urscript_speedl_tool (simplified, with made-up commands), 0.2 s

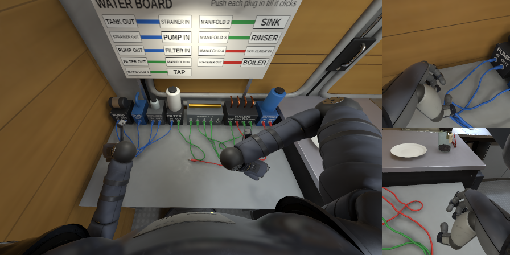R 271 551 206, 23 86 45, 88 1 -48, 14, tips 18 27 107, 18 68 108, 6 43 74, -10 40 66, -21 39 60. L -339 558 285, -5 86 50, 99 0 10, 13, tips 18 -27 106, 17 -67 107, 6 -43 74, -10 -41 66, -21 -40 59. Base. Head -6 54. Camera 702, 0 81 58, 100 0 0

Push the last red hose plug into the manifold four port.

right: speedl(in_tool([-0.019, -0.021, 0.004, 0.11, 0.07, 0.25]), a=5)
right: rq_move(218)
right: set_thumb([0.000, 0.000, 0.000])
right: set_index([0.000, 0.000, 0.000])
right: set_middle([0.000, 0.000, 0.000])
right: set_ring([0.000, 0.000, 0.000])
right: set_little([0.000, 0.000, 0.000])
left: speedl(in_tool([0.000, 0.000, 0.000, 0.00, 0.00, 0.00]), a=5)
left: rq_move(220)
left: set_thumb([0.000, 0.000, 0.000])
left: set_index([0.000, 0.000, 0.000])
left: set_middle([0.000, 0.000, 0.000])
left: set_ring([0.000, 0.000, 0.000])
left: set_little([0.000, 0.000, 0.000])
set_base([0.000, 0.000, 0.00])
set_head([0.00, 0.00])
